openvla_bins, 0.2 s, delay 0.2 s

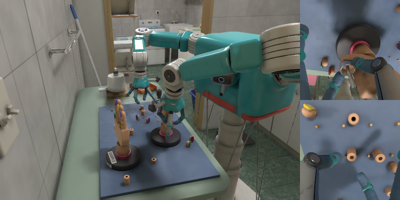R -45 0 1104, 1 91 41, -56 35 -75, 35, tips 0 -24 123, 96 0 109, 0 24 123, -91 0 113. L 72 78 794, -4 77 64, -99 -13 9, 22, tips 0 14 123, 79 0 120, 0 -22 123, -84 0 118. Base. Camera 526, -1 -91 -41

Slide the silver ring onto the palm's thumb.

128 128 128 128 128 128 71 128 128 128 128 128 128 128 128 128 128 128 128 128 128 128 128 128 128 73 128 134 128 135 128 125 128 125 128 125 128 126 128 128 128
